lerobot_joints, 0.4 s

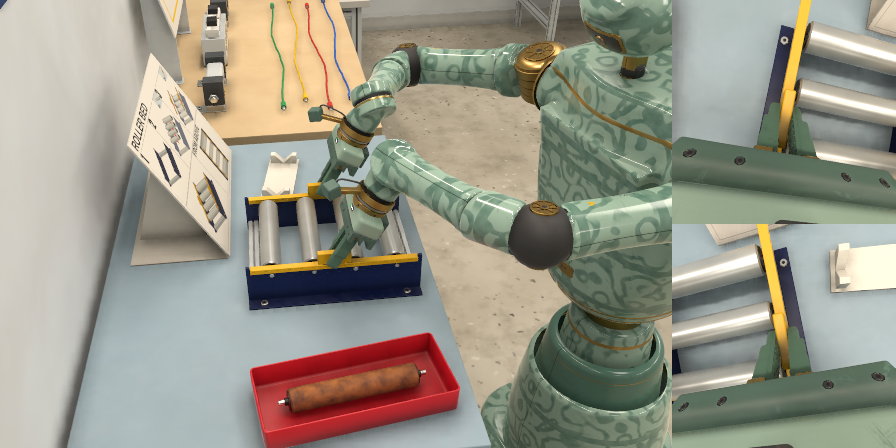R joints 80 60 -66 119 -159 108 34, 539 -300 89, 47 -12 -87, -25 -97 0, 12. L joints 102 1 -94 78 -142 87 43, 596 -82 84, 49 -12 -86, -25 -97 0, 12. Torso joints 263. Camera 936 872 879, -28 -77 -58, -94 35 -2
{"right_j1.pos": 79.6, "right_j2.pos": 59.7, "right_j3.pos": -66.5, "right_j4.pos": 119.3, "right_j5.pos": -158.9, "right_j6.pos": 108.5, "right_j7.pos": 34.2, "right_grip.pos": 11, "left_j1.pos": 101.6, "left_j2.pos": 1.0, "left_j3.pos": -94.3, "left_j4.pos": 78.1, "left_j5.pos": -141.9, "left_j6.pos": 86.8, "left_j7.pos": 42.6, "left_grip.pos": 11, "t1.pos": 263.5}

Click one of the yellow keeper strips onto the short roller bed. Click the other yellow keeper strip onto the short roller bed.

{"right_j1.pos": 79.8, "right_j2.pos": 59.6, "right_j3.pos": -66.4, "right_j4.pos": 118.8, "right_j5.pos": -158.7, "right_j6.pos": 108.5, "right_j7.pos": 33.8, "right_grip.pos": 42, "left_j1.pos": 101.8, "left_j2.pos": 0.7, "left_j3.pos": -94.4, "left_j4.pos": 77.5, "left_j5.pos": -141.5, "left_j6.pos": 87.2, "left_j7.pos": 42.0, "left_grip.pos": 41, "t1.pos": 264.2}
